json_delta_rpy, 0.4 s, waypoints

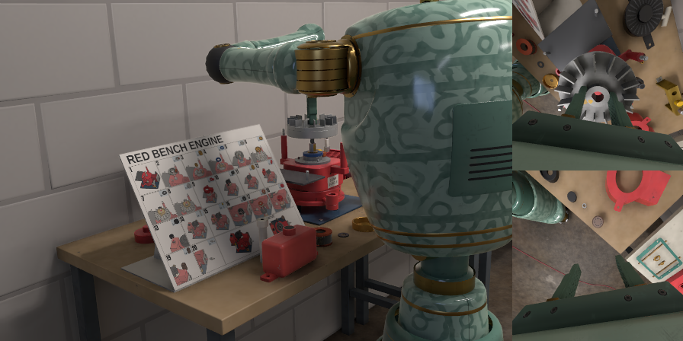R 468 -405 1110, 0 0 -100, 100 -10 0, 64. L 477 105 1015, 1 0 -100, 96 -27 1, 40. Base. Camera -992 683 1263, 94 -26 -24, -28 -96 -5

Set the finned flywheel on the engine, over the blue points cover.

{"right": {"position": {"x": -0.6, "y": 0.4, "z": 0.4}}, "left": {"position": {"x": -0.5, "y": 0.0, "z": -9.7}, "rotation": {"roll": -0.5, "pitch": -0.2, "yaw": -1.1}, "grip": 0.00}}
